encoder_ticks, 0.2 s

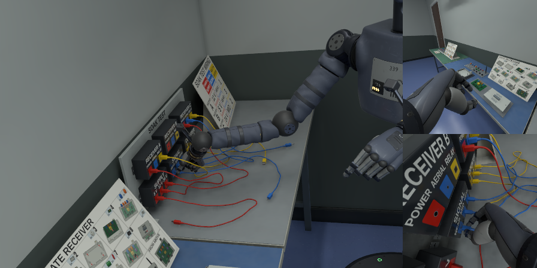R joints 39 13 11 54 -34 -79 145, 632 -535 62, 62 -34 -71, -71 -62 -33, 0, tips 15 38 124, 16 58 126, 7 45 63, -10 43 56, -22 42 51. L joints 31 25 14 128 39 -98 47, 531 279 385, 41 -52 -74, -89 -40 -21, 11, tips 15 -28 124, 15 -65 126, 6 -43 74, -10 -40 66, -22 -39 59. Torso joints 759. Base. Camera 1181 953 953, -37 -82 -43, -87 47 -15
2488,2202,2170,2659,1663,1148,3697,0,15,38,124,16,58,126,7,45,63,-10,43,56,-22,42,51,2396,2329,2204,3509,2487,932,2584,11,15,-28,124,15,-65,126,6,-43,74,-10,-40,66,-22,-39,59,759,0,0,2048

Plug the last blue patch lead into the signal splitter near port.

2540,2204,2171,2575,1646,1151,3739,0,21,65,111,22,28,110,7,45,63,-11,43,56,-22,41,51,2398,2328,2198,3505,2483,934,2585,11,15,-28,124,15,-64,126,6,-43,74,-10,-40,66,-22,-39,59,759,0,0,2048
